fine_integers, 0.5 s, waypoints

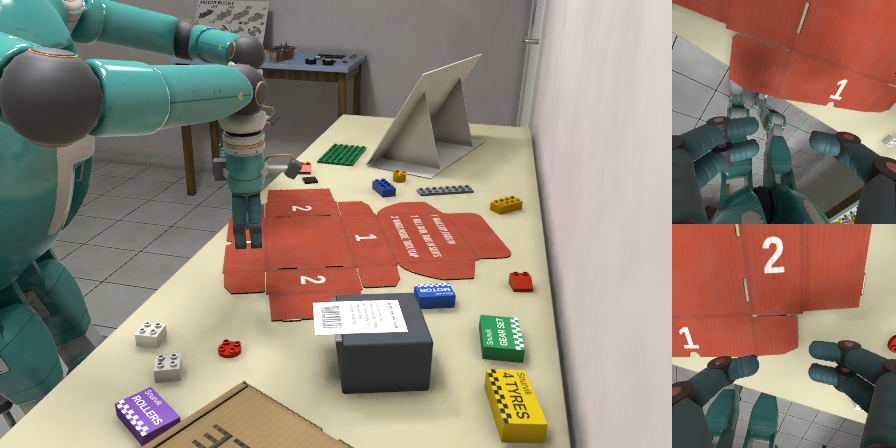R 437 -194 92, 0 7 -100, 4 -100 -7, 43, tips 0 -31 129, 12 29 131, -12 29 131. L 386 115 100, -14 -35 -92, 30 -91 30, 43, tips 0 31 130, 12 -29 131, -12 -29 131. Base. Camera 505 -1075 498, 7 91 -40, 100 -7 1
43683,-19441,9171,-30667,-673,-40,4259,0,-3052,12943,1152,2917,13074,-1151,2917,13074,38612,11492,9961,27619,3855,-2773,4312,0,3079,12971,1151,-2943,13083,-1152,-2943,13083,0,0,0

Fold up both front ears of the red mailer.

43700,-19437,8877,-30665,-672,-43,4290,0,-3127,12961,1152,2947,13084,-1151,2947,13084,42202,14915,8869,30610,543,-52,4299,0,3118,12953,1152,-2946,13097,-1152,-2946,13097,-17,-18,-3
